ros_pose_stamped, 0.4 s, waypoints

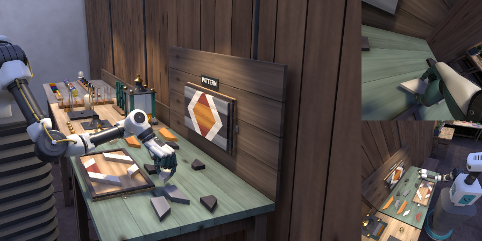R 431 -511 68, 1 -3 -100, 45 -89 3, 23, tips 15 19 124, 15 70 125, 7 43 63, -10 42 57, -22 41 51. Base. Camera -307 -1537 622, 60 76 -27, 78 -62 -1
pose: {position: {x: 0.4314, y: -0.5110, z: 0.0676}, orientation: {x: 0.972, y: 0.233, z: 0.003, w: 0.017}}
gripper: {position: 0.0227}
thumb: {thumb_x: 0.0146, thumb_y: 0.0190, thumb_z: 0.1244}
index: {index_x: 0.0149, index_y: 0.0699, index_z: 0.1255}
middle: {middle_x: 0.0067, middle_y: 0.0435, middle_z: 0.0635}
ring: {ring_x: -0.0099, ring_y: 0.0417, ring_z: 0.0566}
little: {little_x: -0.0218, little_y: 0.0408, little_z: 0.0511}
base: {forward: 0.0000, left: 0.0000, turn_left: 0.000}

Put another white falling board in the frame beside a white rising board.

pose: {position: {x: 0.3768, y: -0.4336, z: 0.0669}, orientation: {x: 0.969, y: 0.247, z: 0.004, w: 0.014}}
gripper: {position: 0.0076}
thumb: {thumb_x: 0.0168, thumb_y: 0.0418, thumb_z: 0.1194}
index: {index_x: 0.0180, index_y: 0.0481, index_z: 0.1193}
middle: {middle_x: 0.0067, middle_y: 0.0444, middle_z: 0.0628}
ring: {ring_x: -0.0099, ring_y: 0.0426, ring_z: 0.0558}
little: {little_x: -0.0217, little_y: 0.0417, little_z: 0.0503}
base: {forward: -0.0001, left: 0.0000, turn_left: 0.000}
